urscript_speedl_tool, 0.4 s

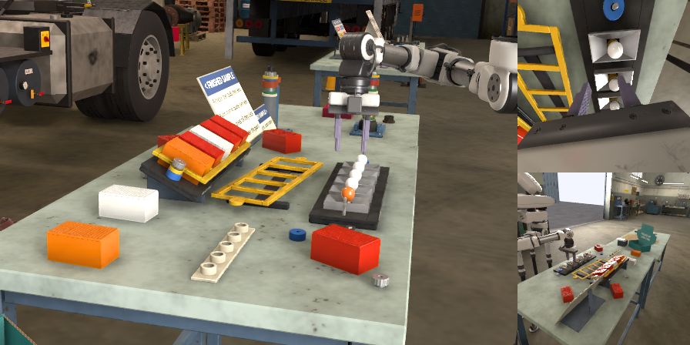R 225 341 1575, -1 99 -13, 100 0 -7, 48. Base. Camera 427, 1 25 97, 100 -4 0

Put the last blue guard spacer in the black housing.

speedl(in_tool([-0.213, -0.088, 0.015, -0.04, 0.07, -0.34]), a=5)
rq_move(143)
set_base([0.000, 0.000, 0.000])
